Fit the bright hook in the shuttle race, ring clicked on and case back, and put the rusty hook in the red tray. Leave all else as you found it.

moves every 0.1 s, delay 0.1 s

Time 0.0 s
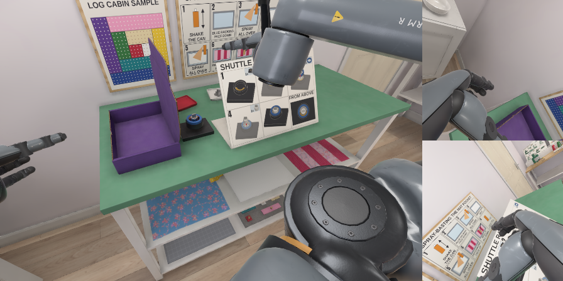C542 R521537382446524581584506555096t517487622i529606624m506607625r482607621e600527284 L417567316518533593590457498096t517513622i529394624m506393625r482393621e382552202

hold
R500498500 L500498500
R500492500e500492500 L500492500e500492500
R500484500e500483500 L500484500e500483500
R500477499e500478500 L500477500e500478500
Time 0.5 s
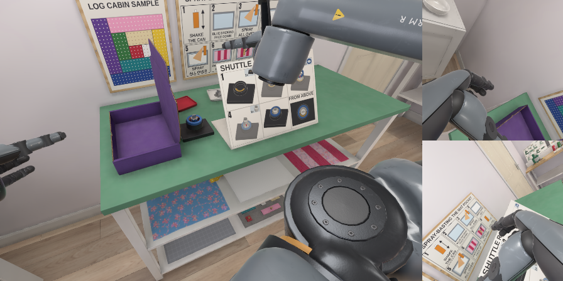C542 R521537382446524581584506554096t517487622i529606624m506607625r482607621e600529284 L417566316518533593590457498096t517513622i529394624m506393625r482393621e382553201

R500473499e500478500 L500473499e500476500
R500475500e500479500 L500475499e500477500
R500478500e500480500 L500478500e500479500
R500480500e500480500 L500481500e500481500
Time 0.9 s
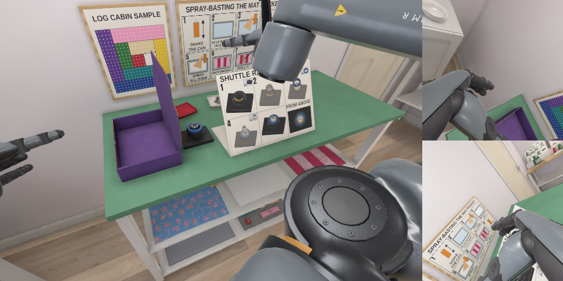C542 R521536382446524581584506555096t517487622i529606624m506607625r482607621e600528284 L417565316518533593590457498096t517513622i529394624m506393625r482393621e382553202

R500479500e500479500 L500480500e500480500
R500480500e500479500 L500480500e500479500
R500481500e500479500 L500480500e500480500
R500485500e500479500 L500485500e500482500
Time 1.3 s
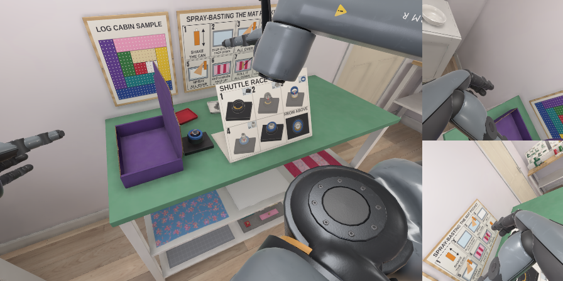C542 R521536382446524581584506554096t517487622i529606624m506607625r482607621e600529284 L417565316518533593590457498096t517513622i529394624m506393625r482393621e382553202

R500492500e500487500 L500493500e500489500
hold
L500500500
hold
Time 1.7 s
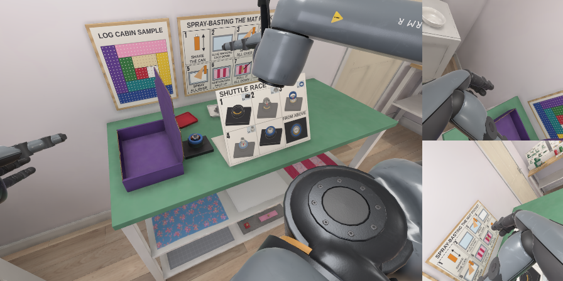C542 R521538382446524581584506555096t517487622i529606624m506607625r482607621e600527284 L417567316518533593590457498096t517513622i529394624m506393625r482393621e382553202

hold
hold
B506500494
B517500483
B531499468
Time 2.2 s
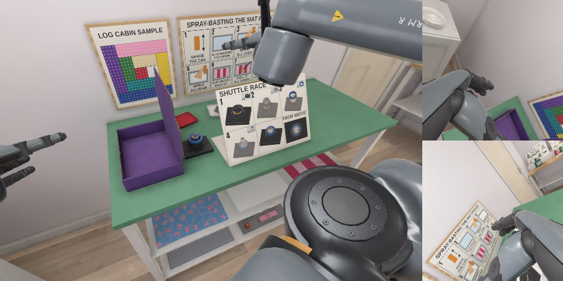C542 R521537382446523581584506555096t517487622i529606624m506607625r482607621e599528285 L417566316518533593590457497096t517513622i529394623m506393625r482393621e381552202

R498503505 L497503505 B543498455
L498503506 B553497446
B559497442
Re501504502 L501500502 B561497441
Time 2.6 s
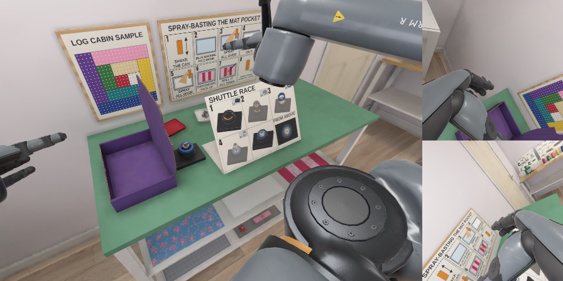C542 R522537382446523581584506555096t517487622i529606624m506607625r482607621e600528284 L417567316518533593590457497096t517513622i529394623m506393625r482393621e382552202

B559497442
B554497446
B545498455
B534499468
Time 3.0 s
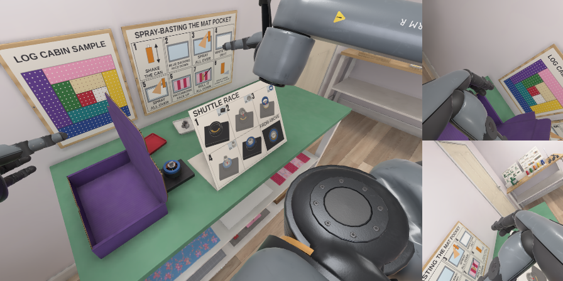C542 R522538382446524581584506555096t517487622i529606624m506607625r482607621e601528284 L417567317518533593590457498096t517513622i529394623m506393625r482393621e383552202

L502498496 B520499482
hold
R501497495e498495500 L501497495
hold
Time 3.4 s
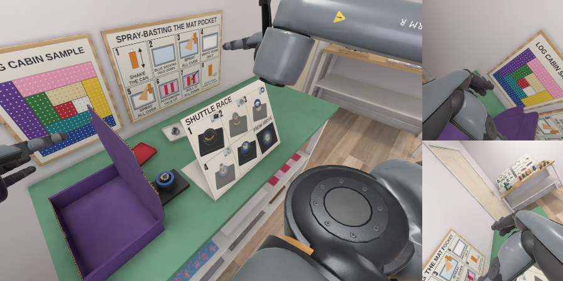C542 R522538382446524581584506555096t517487622i529606623m506607625r482607621e601528283 L417567316518533593590457498096t517513622i529394623m506393625r482393621e383552201

L500500499
hold
hold
hold
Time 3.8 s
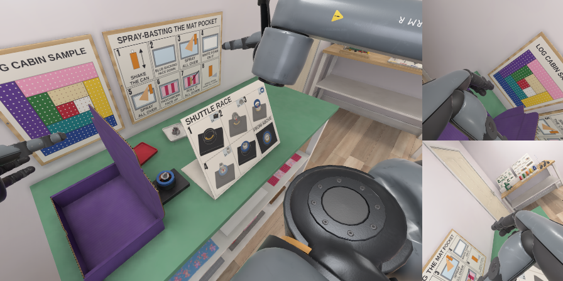C542 R521537382446524581584506555096t517487622i529606623m506607625r482607621e600527284 L417567316518533593590457498096t517513622i529394623m506393625r482393621e382552201

hold
hold
hold
R499501501
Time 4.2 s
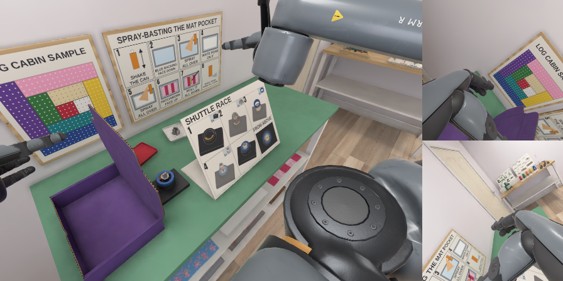C542 R521537382446523581584506555096t517487622i529606623m506607625r482607621e600527285 L417567316518533593590457498096t517513622i529394623m506393625r482393621e382552202

R497502500499499502500
R491506498496497506500
R484511496493495510500e498497505
R477516495490494514500e497494507
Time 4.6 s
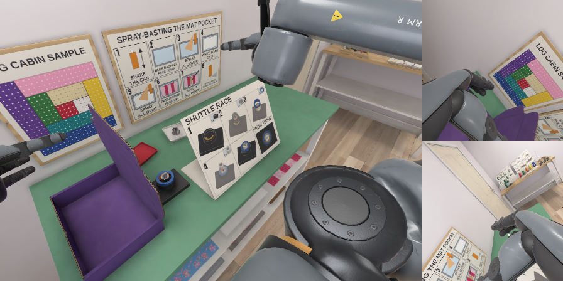C542 R519539381443523579582511556096t517487622i529606623m506607625r482607621e600527285 L417567316518533593590457498096t517513622i529394623m506393625r482393621e382552202

R469520493486492519500e497495509
R463522489483492525500e496496511
R459522485479492530500e495496513
R455520481475493534500e494495515
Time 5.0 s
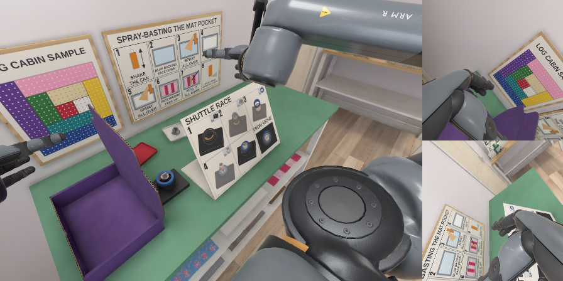C542 R506547378429520568568544559096t517487622i529606623m506607625r482607621e598525289 L417567316518533593590457498096t517513622i529394623m506393625r482393621e382552202

R453516478471495537500e493494516
R452511477466498540500e492495518
R453505478462502542500e491497520
R455499482459505544500e491499521
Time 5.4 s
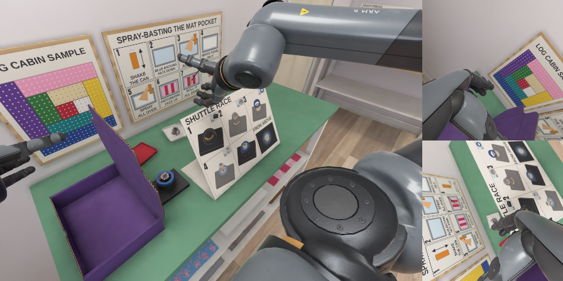C542 R486553368418504557527591531096t517487622i529606623m506607625r482607621e595523297 L417567316518533593590457498096t517513622i529394623m506393625r482393621e382552202

R459494487457509545500e491501521
R464489494454513544500e490501521
R469487503452516543500e490503521
R475488512452518541500e490505521
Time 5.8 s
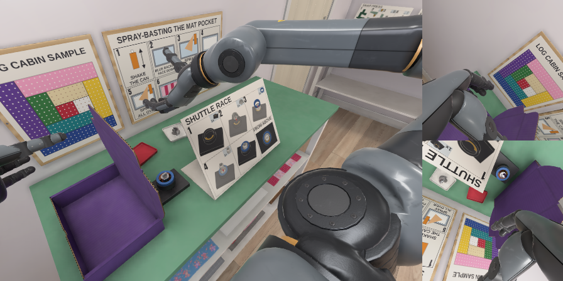C542 R469551363428494570463588470096t517487622i529606623m506607625r482607621e591523306 L417567316518533593590457498096t517513622i529394623m506393625r482393621e382552202

R481491521452520539500e491507521
R488495528453522537500
R494501533455524533500
R498506535458524530500
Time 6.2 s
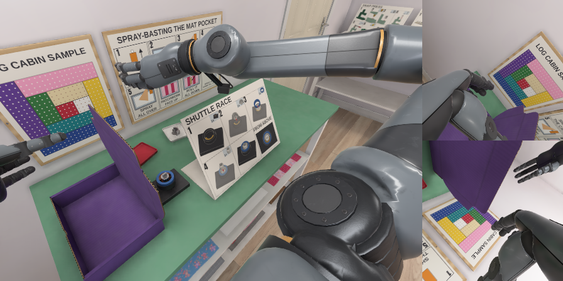C542 R461548371450517585417518448096t517487622i529606623m506607625r482607621e587525314 L417567316518533593590457498096t517513622i529394623m506393625r482393621e382552202

R502512534462523527500
R505515532466522524500
R507518529470521520500
R508518525475518516500
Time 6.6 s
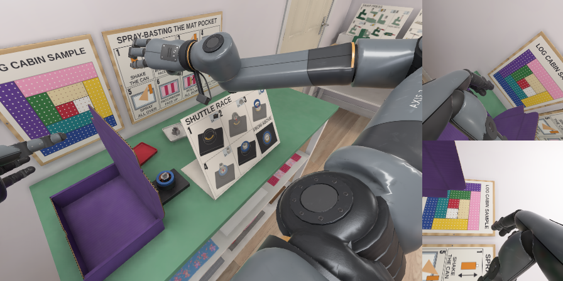C542 R462554386466550579409460486096t517487622i529606623m506607625r482607621e583529321 L417567316518533593590457498096t517513622i529394623m506393625r482393621e382552202

R508517519480515512500
R507514514486512509500
R505509508491508505500
R502504504496504502500
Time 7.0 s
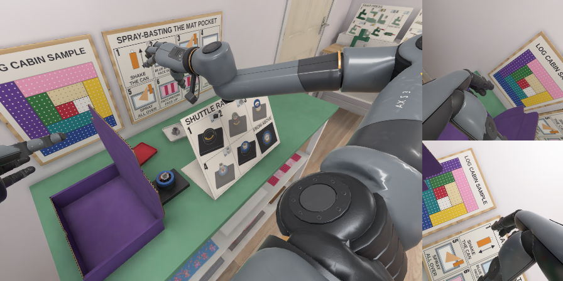C542 R465562394471568567420444521096t517487622i529606623m506607625r482607621e581531324 L417567316518533593590457498096t517513622i529394623m506393625r482393621e382552201

hold
hold
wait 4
R500499499
hold
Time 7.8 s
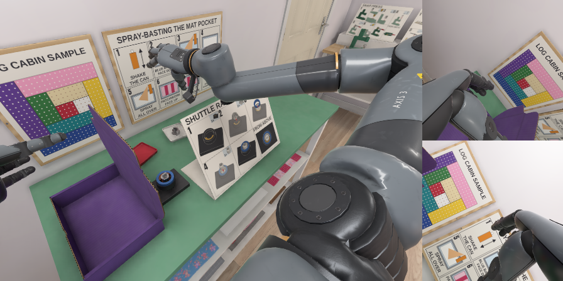C542 R466563395472570566422444526096t517487622i529606623m506607625r482607621e581532324 L417567316518533593590457498096t517513622i529394623m506393625r482393621e382552202

hold
hold
R502495501498502496500t500505501i499495501m500494500r500495500
R505492501495505490500t500511502i499489501m500489500r501489500
R508494500492507486500t500510501i499489501m500488500r501488500
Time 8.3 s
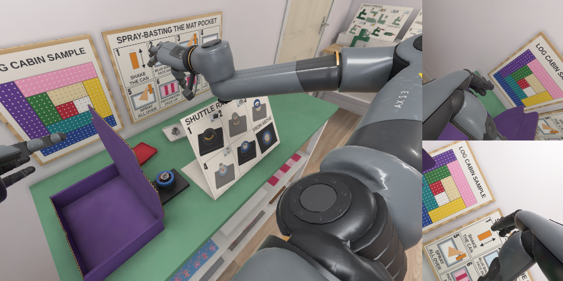C542 R467561396476572565420448529096t517490623i529602625m506603625r482603621e581532324 L417567316518533593590457498096t517513622i529394623m506393625r482393621e382552201

R510496500491507485500t500512500i499488500m500488500r501488500
R512497501491507485500t500511500i499488500m500488500r501488500
R513499501491507485500t500512500i499489500m500488500r501488500
R514501501490507485500t500512500i499490500m500488500r501489500
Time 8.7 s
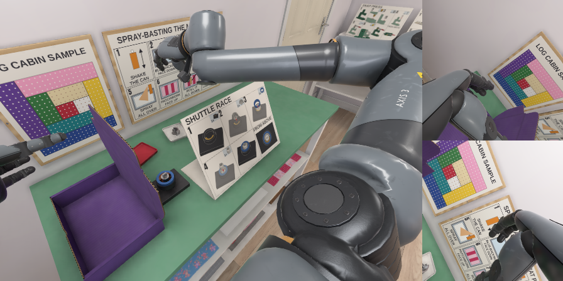C542 R471560396497582557415467541068t517504624i527588625m506589625r484589621e579532327 L417567316518533593590457498096t517513622i529394623m506393625r482393621e382552202

R514502501490507485500t500512500i500495500m500498500r500495500
R514504502489507486500t499500500i500499500m500499500
R514506502489508486500t500501500i500498500m500498500r500498500
R515508502489508486500t501513498i499490499m500493499
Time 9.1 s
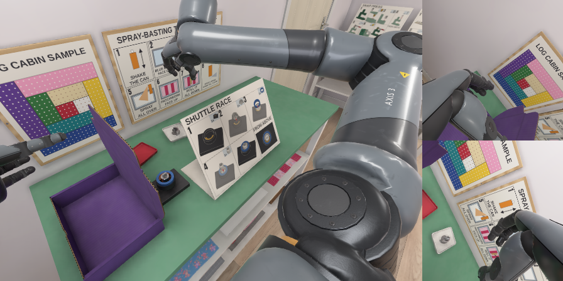C542 R479562396523588541416497554049t517515624i527580625m506581625r484580621e573534332 L417567316518533593590457498096t517513622i529394623m506393625r482393621e382552202

R515510502489507487500t500501500i500498500m500498500
R514512503488507488500t500498500m500499500
R514514503488508488500m500501500
R513516503488508488500
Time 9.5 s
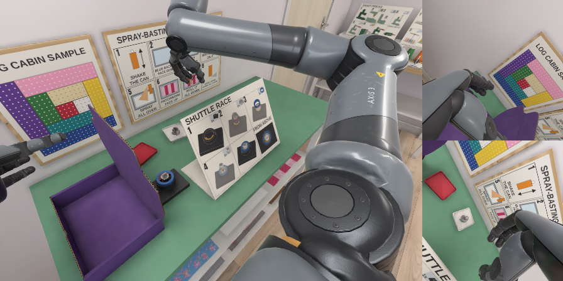C542 R486567397544587522424522561043t517517623i526576625m506577624r485578621e566536337 L417567316518533593590457498096t517513622i529394623m506393625r482393621e382552202

R511518503487507488500
R509518502488506490500
R506515502491505492500
R504508501495503495500
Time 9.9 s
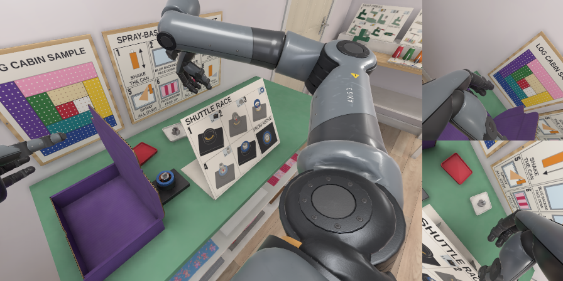C542 R492574397558581502436545562045t517516623i526577625m506577624r485578621e559539341 L417567316518533593590457498096t517513622i529394623m506393625r482393621e382552201

hold
R500500499
hold
R500500500
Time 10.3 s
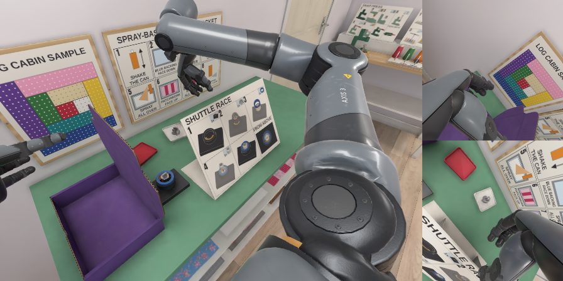C542 R492576397561579498438549562045t517516623i526577625m506577624r485578621e556540342 L417567316518533593590457498096t517513622i529394623m506393625r482393621e382552202

hold
R500500501
R501500501
hold
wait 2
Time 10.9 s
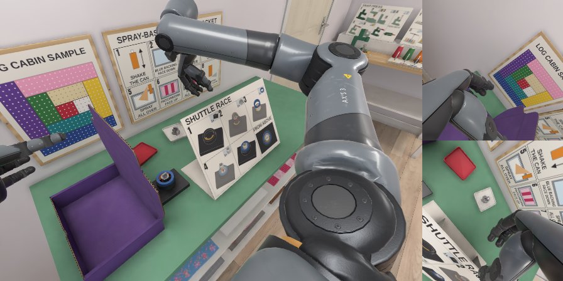C542 R492576397561579498438548562045t517516623i526577625m506577624r485578621e556540342 L417567316518533593590457498096t517513622i529394623m506393625r482393621e382552202

R504504499
R508508498
R514514497
R517518496
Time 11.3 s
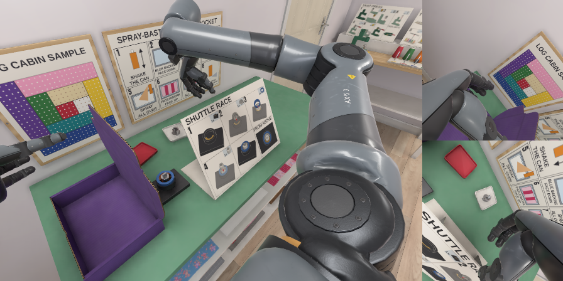C542 R495578397561579499438548562045t517516623i526577625m506577624r485578621e558540341 L417567316518533593590457498096t517513622i529394623m506393625r482393621e382552202

R518519496
R517518497
R515518498
R514517499
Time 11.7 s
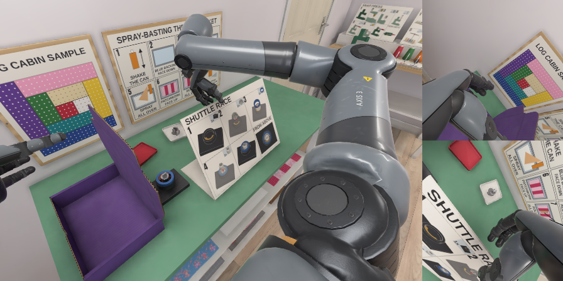C542 R501585396561579499438548562045t517516623i526577625m506577624r485578621e565540338 L417567316518533593590457497096t517513622i529394623m506393625r482393621e382552201

R511514499
R509511499
R505506500
hold
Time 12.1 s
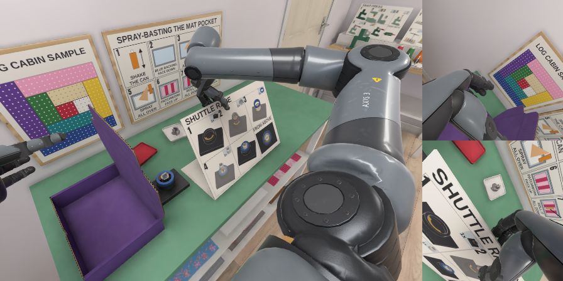C542 R507592395561579498438549562045t517516623i526577625m506577624r485578621e569539336 L417567316518533593590457498096t517513622i529394623m506393625r482393621e382552201

hold
Rt500503500i500497500m500498500r500497500
Rt500505500i499495500m500496500r500495500
Rt500505500i499495500m500496500r500495500
Rt500504500i499494500m500496500r500495500
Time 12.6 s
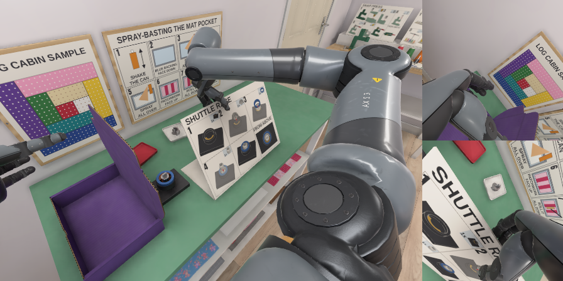C542 R507592395561579498438548562040t517518623i526574625m506576624r485575621e570539336 L417567316518533593590457498096t517513622i529394623m506393625r482393621e382552202

Rt500504500i499494500m500496500r500495500
Ri499494500m500496500r500495500
Rt500504500i499494500m500496500r500495500
Rt500504500i499494500m500496500r500494500
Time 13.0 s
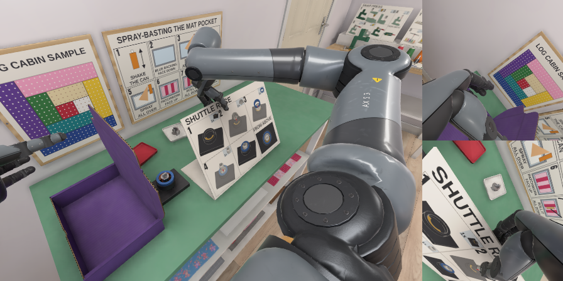C542 R507592395561579498438548562029t517523624i525567625m506570624r485569621e570539336 L417567316518533593590457498096t517513622i529394623m506393625r482393621e382552202

Rt500504500i499494499m500496500r500494500
Rt500504500i499494499m500496500r501494500
Rt500504500i499495500m500496500r501494500
Rt500504500i500496500m500496500r501494500
